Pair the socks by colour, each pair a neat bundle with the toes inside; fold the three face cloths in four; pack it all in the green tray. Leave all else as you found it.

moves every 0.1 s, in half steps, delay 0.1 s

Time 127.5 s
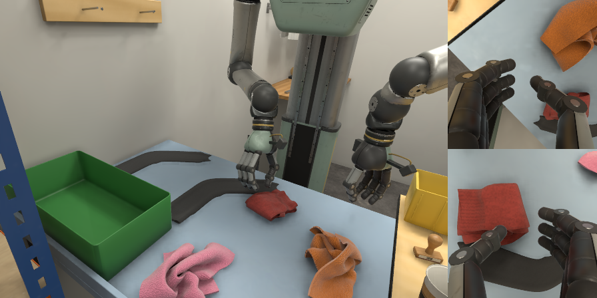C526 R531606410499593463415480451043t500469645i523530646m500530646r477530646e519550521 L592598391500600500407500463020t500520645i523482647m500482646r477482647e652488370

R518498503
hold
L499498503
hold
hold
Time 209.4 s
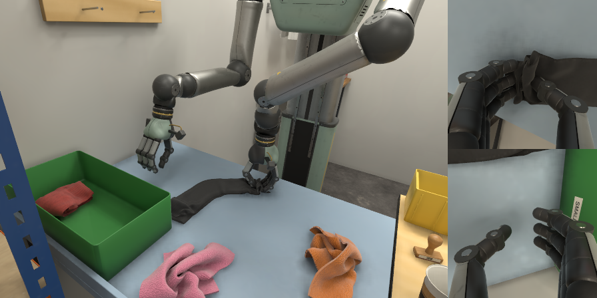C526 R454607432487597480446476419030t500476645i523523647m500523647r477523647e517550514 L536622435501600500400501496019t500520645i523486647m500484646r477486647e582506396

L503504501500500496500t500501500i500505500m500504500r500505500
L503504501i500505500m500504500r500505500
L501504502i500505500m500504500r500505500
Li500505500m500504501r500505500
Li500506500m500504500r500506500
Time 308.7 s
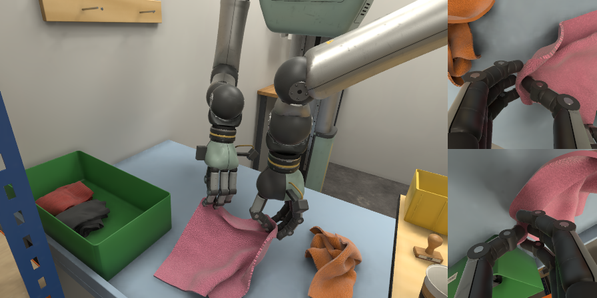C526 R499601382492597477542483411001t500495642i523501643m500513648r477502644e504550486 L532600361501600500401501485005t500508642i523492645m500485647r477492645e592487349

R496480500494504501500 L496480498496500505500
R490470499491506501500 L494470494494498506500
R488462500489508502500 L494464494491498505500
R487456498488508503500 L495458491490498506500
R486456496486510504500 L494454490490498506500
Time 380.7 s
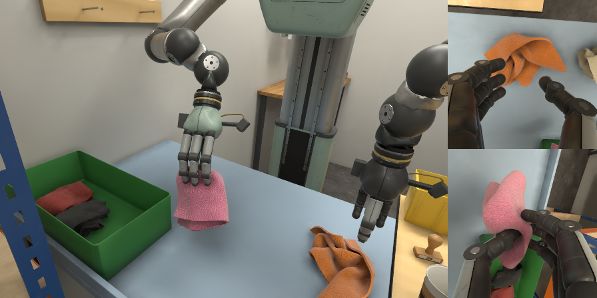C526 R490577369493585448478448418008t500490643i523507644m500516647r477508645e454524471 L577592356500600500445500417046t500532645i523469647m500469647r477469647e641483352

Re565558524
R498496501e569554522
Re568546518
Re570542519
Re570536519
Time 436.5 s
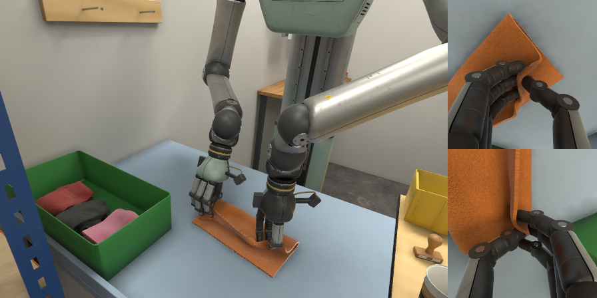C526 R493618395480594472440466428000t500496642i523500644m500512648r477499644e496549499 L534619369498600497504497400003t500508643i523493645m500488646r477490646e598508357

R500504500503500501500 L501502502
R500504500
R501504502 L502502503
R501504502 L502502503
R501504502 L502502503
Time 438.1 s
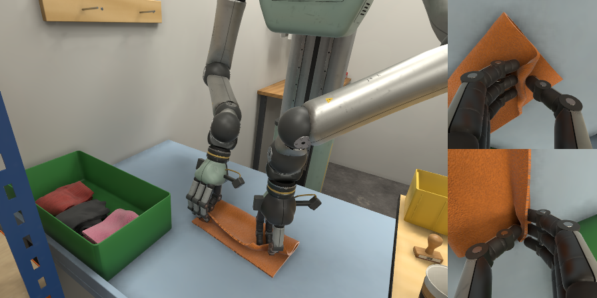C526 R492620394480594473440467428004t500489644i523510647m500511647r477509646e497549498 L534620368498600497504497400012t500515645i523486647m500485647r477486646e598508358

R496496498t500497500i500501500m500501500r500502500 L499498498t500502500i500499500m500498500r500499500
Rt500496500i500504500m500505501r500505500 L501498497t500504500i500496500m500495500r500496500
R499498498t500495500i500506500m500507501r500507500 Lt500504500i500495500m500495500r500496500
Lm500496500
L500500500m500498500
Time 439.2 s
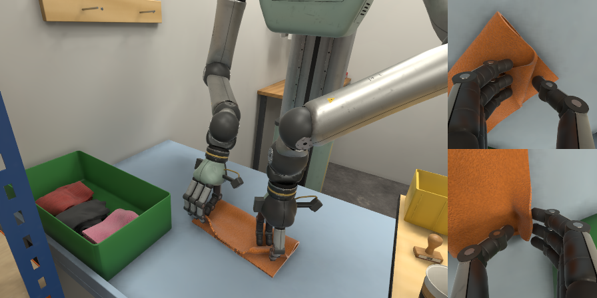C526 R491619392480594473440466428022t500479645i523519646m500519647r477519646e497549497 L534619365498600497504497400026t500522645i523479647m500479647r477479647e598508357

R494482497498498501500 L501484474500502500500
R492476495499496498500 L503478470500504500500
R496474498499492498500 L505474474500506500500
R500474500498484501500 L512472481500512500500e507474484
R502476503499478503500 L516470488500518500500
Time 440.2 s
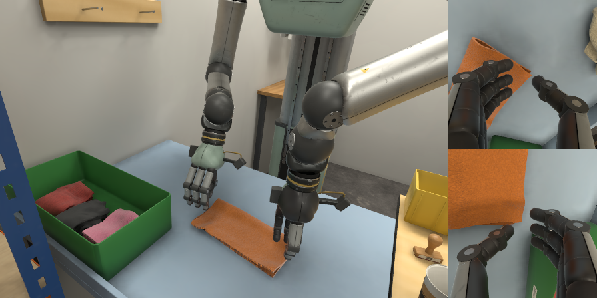C526 R492607392487593466463464415022t500479645i523519646m500519647r477519646e499550501 L541606355498600497481497402026t500523645i523479647m500479647r477479647e605497351

R515482505499478503500 L525472499499518498500
R513488506498482501500 L522476501500514500500
R510490506498488501500 L517482501500510500500
L509490504
R502498503500498500500
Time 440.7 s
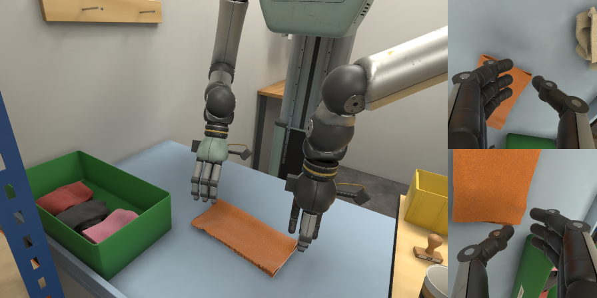C526 R495604392490593463478462410022t500479645i523519646m500519647r477519646e501550504 L547600355498600497468496405026t500523645i523479647m500479647r477479647e612492349

hold
hold
R507500500503496501500t500499500i500502500m500502500r500502500
R515500498504488502500t500495500i500505500m500505500r500505500
R523502496505482504500t500492500i500508500m500509500r500509500
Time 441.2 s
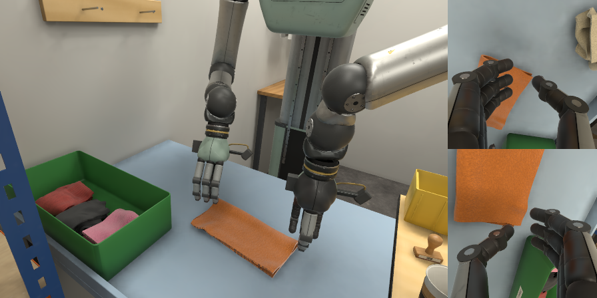C526 R496604392491593464479463409022t500479645i523519646m500519647r477519646e501550504 L547600355498600497469496405026t500523645i523479647m500479647r477479647e612492349

R529502494508478505500t500489500i500511500m500511500r500511500
R531504493509476507500t500488500i500512500m500512500r500512500
R534504494509472507500t500487500i500512500m500512500r500512500
R531506493509472507500t500489500i500510500m500510500r500510500
R531506493509472507500i500506500
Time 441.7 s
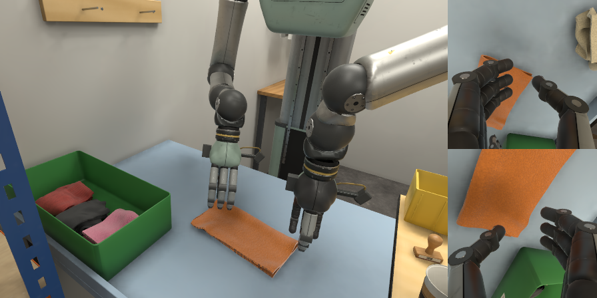C526 R504606390494595469504470405052t500465645i523534647m500534647r477534647e500550499 L547600355498600497469496405026t500523645i523479647m500479647r477479647e612492349

R527506495509472507500m500503500
R527506495510472506500
R526508494510472506500
R525508495509472507500
R523508496509472507500
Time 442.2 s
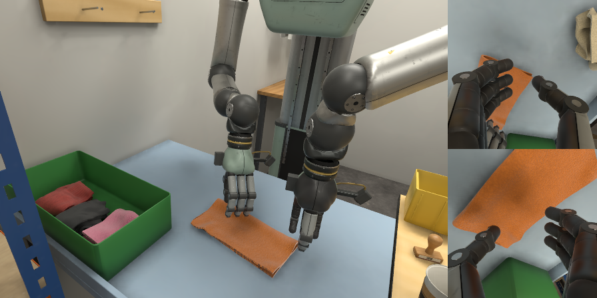C526 R511608388495597476528478406061t500460645i523538647m500539647r477539647e501550491 L547600355498600497469496405026t500523645i523479647m500479647r477479647e612492349

R520506495509472504500
R519508496510472501500
R519508496510472501500
R519508496510472501500
R516510495508472502500
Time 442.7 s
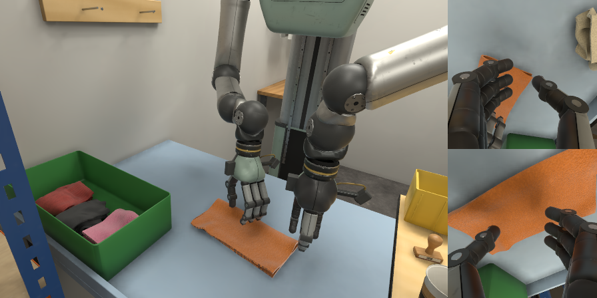C526 R517610386498599484555488417061t500459645i523538647m500539647r477539647e505550484 L547600355498600497469496405026t500523645i523479647m500479647r477479647e612492349

R515514498509472504500
R512516500511474503500
R508518498511474498500
R508520498510478497500
R504520500510484497500
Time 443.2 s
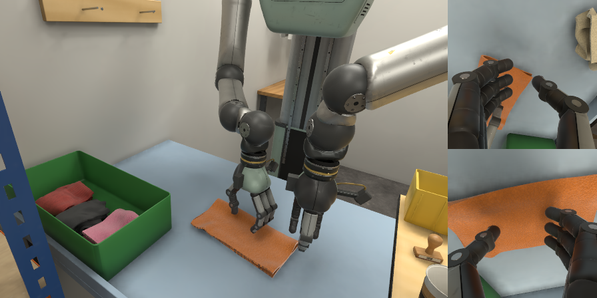C526 R521615386500600494574496433061t500459645i523538647m500539647r477539647e508548476 L547600355498600497469496405026t500523645i523479647m500479647r477479647e612492349

R501516502507488496500
R501510502505494497500
hold
hold
hold
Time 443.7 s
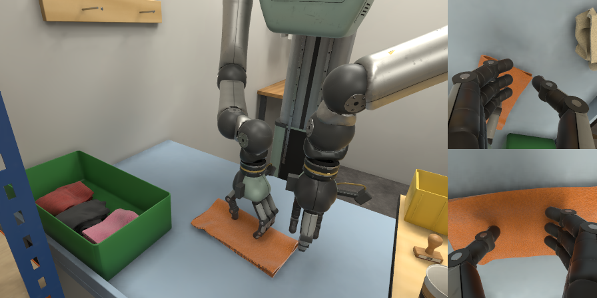C526 R522618385502600499579497438061t500459645i523538647m500539647r477539647e510547472 L547600355498600497469496405026t500523645i523479647m500479647r477479647e612492349

R498500504
R498502504
R497506506
R497506506
R496506505498500501500
R498506504
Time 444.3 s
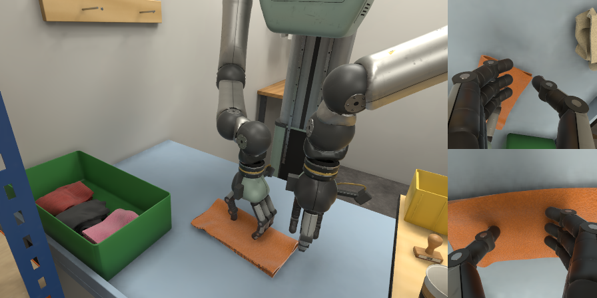C526 R521620386502600499579498438061t500459645i523538647m500539647r477539647e509547472 L547600355498600497469497405026t500523645i523479647m500479647r477479647e612492349

R498506504
R498504504
hold
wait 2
R499502503
R499504503t500500499
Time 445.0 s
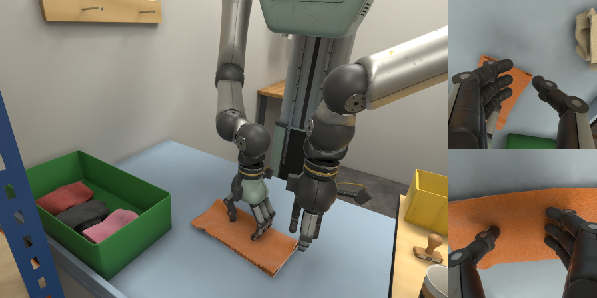C526 R521621386502600498579498438061t500459645i523539647m500539647r477539647e508547473 L547600355498600497469496405026t500523645i523479647m500479647r477479647e612492349

R499506503
R499506503
R499506503
hold
Ri500501500
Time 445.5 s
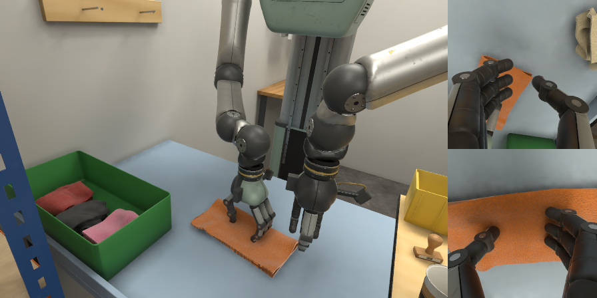C526 R521622386502600498579498438062t500459644i523538646m500539647r477539646e507547472 L547600355498600497469496405026t500523645i523479647m500479647r477479647e612492349

Rt500500501m500501500
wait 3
R499506503t500501500i500500501m500499500
Rt500507500i500497500m500497500r500497500
Rt500513498i500493499m500493499r500493499
Rt500517497i500491499m500491499r500491499
Rt500517497i500491499m500491499r500491499
R499504505i500492500m500492500r500492500
Ri500493500m500493500r500493500
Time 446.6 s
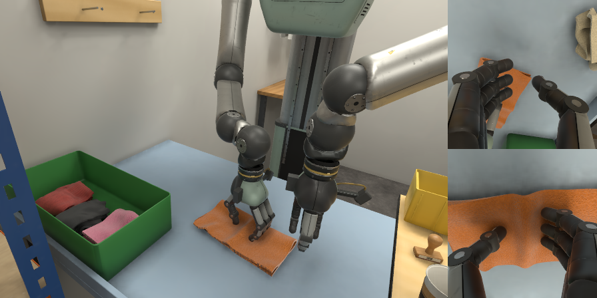C526 R521622386502600498579498438043t500471643i523532646m500532646r477532646e507547472 L547600355498600497469497405026t500523645i523479647m500479647r477479647e612492349

R499504505t500502501
R499506505
Rt500498501
Rt500498501
Rm500499501r500499501
Rt500497502i500499501
Rt500495502i500501501m500501501r500501501
R497508506t500493501i500503500m500503500r500503500
Rt500493501i500504500m500504500
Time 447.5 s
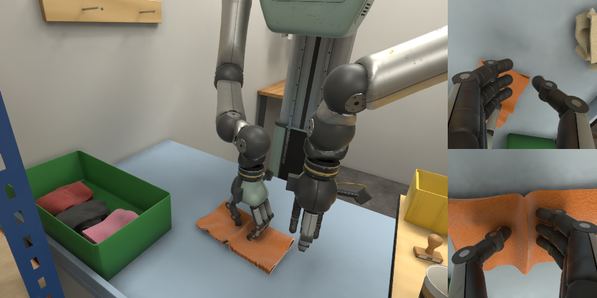C526 R521622386502600498579497438032t500476643i523526646m500526646r477527646e507547472 L547600355498600497469496405026t500523645i523479647m500479647r477479647e612492349

R497506506t500492501i500504500m500505500r500504500
R499506505t500491502i500504501
Rt500491502i500504501m500504501r500504501
Rt500491502i500504501m500504501
Rt500498501i500501501m500501501r500501501
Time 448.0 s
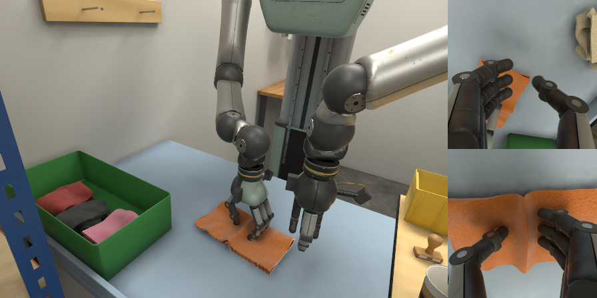C526 R521622386502600498579497438041t500471644i523529646m500529646r477530646e507547472 L547600355498600497469496405026t500523645i523479647m500479647r477479647e612492349

Rt500504500i500498500m500498500r500498500
R500506507t500510498i500495499m500495499r500495499
Rt500513497i500493499m500493499r500493499
R499506505t500515496i500492498m500492498r500492498
Rt500512497i500492499m500492499r500492499
R499506505t500510498i500493499m500493499r500492499
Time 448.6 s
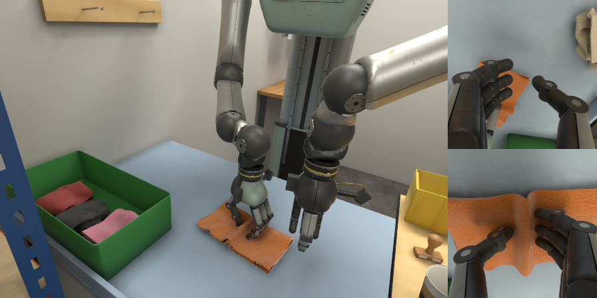C526 R521622386502600498579497438025t500481642i523523645m500524645r477524645e507547472 L547600355498600497469497405026t500523645i523479647m500479647r477479647e612492349

Ri500494500
Rt500502500i500497500m500497500
R499506505t500499502i500498501m500498501r500498501
Rt500498502i500499501m500499501
Rt500495502i500501501m500500501r500500501
R497508506t500493503i500501501m500500501
Rt500498502m500501501
R497506506t500502500i500499500m500499500r500498500
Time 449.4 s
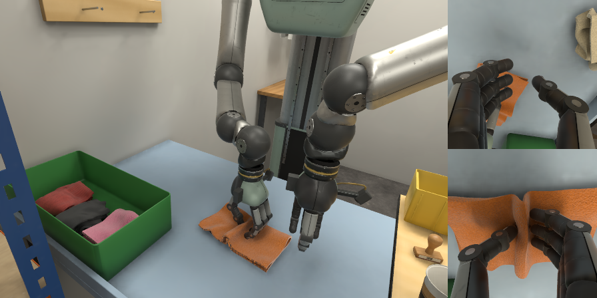C526 R521623386502600498579497438016t500485642i523518645m500519645r477519646e507547472 L547600355498600497469496405026t500523645i523479647m500479647r477479647e612492349

Rt500504500i500498500
Rt500507498i500496499m500496499r500495499
Rt500511496i500493498m500494498r500493498
Rt500511496m500493499r500493498
Ri500494499m500493499r500493498
Rt500508497
Rt500508497i500495500
Ri500495499m500493498r500495499
Rt500509496
Rr500495499
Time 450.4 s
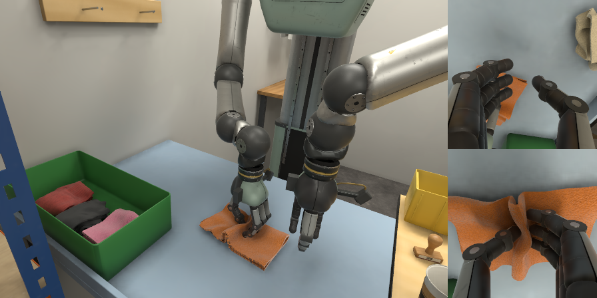C526 R521623386502600498579497438009t500490642i523513645m500517645r477513645e507547472 L547600355498600497469496405026t500523645i523479647m500479647r477479647e612492349

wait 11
R499508505
hold
hold
R496496505496500500500
R496486505491502501500
R494472501487506501500i500496499
R495460499481508500500t500509496m500492498r500496499
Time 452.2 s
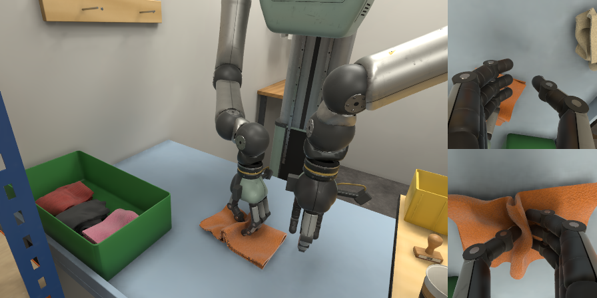C526 R520621386502600494578495438009t500490642i523512645m500517646r477512645e506548474 L547600355498600497469497405026t500523645i523479647m500479647r477479647e612492349

R492454498480512498500i500496499
R490452494480518498500
R486452492481524495500
R486454492483524494500i500496499r500496499
R483456491484524493500
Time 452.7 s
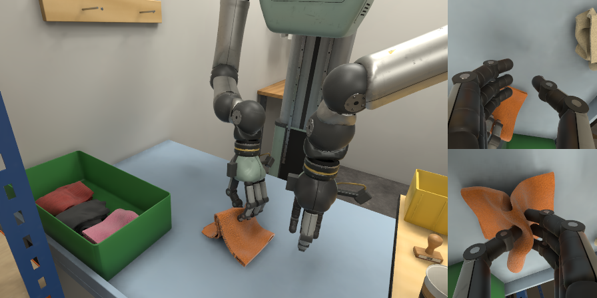C526 R517608383501597476567481428008t500491642i523511645m500517646r477511645e503550484 L547600355498600497469496405026t500523645i523479647m500479647r477479647e612492349

R481458491483526494500t500509497
R477460493483526494500m500491498
R477460493484526493500
R473460490486526492500t500509496i500496499m500490497r500495498
R471462487488528491500t500510496m500489497
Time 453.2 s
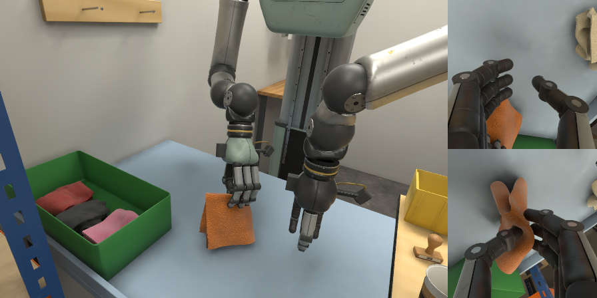C526 R511597380499592462547466418008t500492642i523511645m500517647r477511645e501550490 L547600355498600497469497405026t500523645i523479647m500479647r477479647e612492349

R470464488489528490500
R465464488491528489500i500496499
R462462487492528491500r500495498
R461466488490528492500i500495498
R459468489490528492500t500510495r500494498
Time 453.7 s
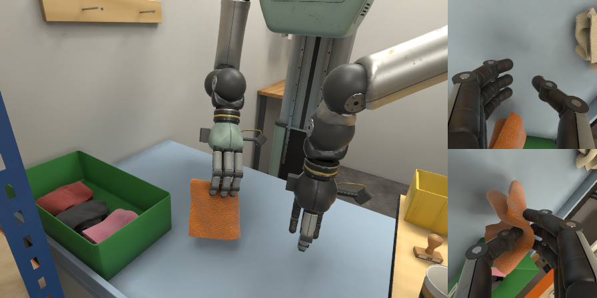C526 R502588376497589454521456413007t500492642i523510645m500517647r477511645e505550491 L547600355498600497469496405026t500523645i523479647m500479647r477479647e612492349

R456468489489528490500m500488496
R456470489489528490500
R456474489492528491500
R456476489493526492500
R456478489497522495500
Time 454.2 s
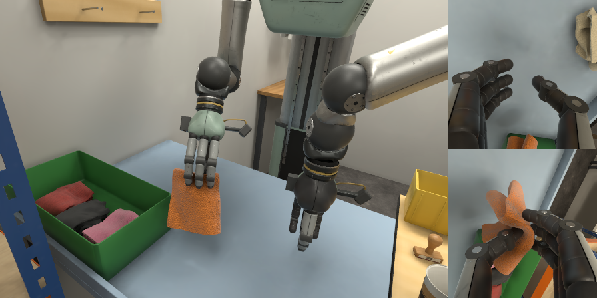C526 R490580372492585449494448415007t500493642i523509645m500517647r477510645e506550490 L547600355498600497469496405026t500523645i523479647m500479647r477479647e612492349

R454478490498522497500
R453480491498522497500
R452482494498522497500
R452484494498520497500
R453486495498518497500
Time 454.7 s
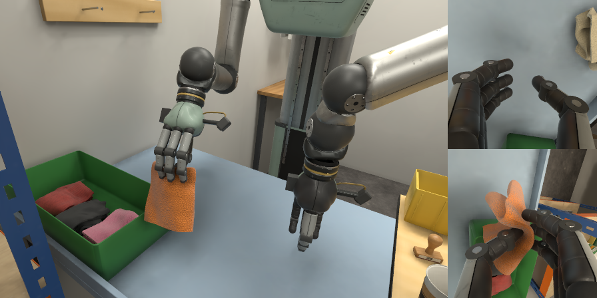C526 R477575369485585449475447419007t500493642i523508645m500517647r477510645e503550485 L547600355498600497469496405026t500523645i523479647m500479647r477479647e612492349

R456488496500518496500
R466490497500514496500
R475492496499510498500
R488496500498506501500
R497498502
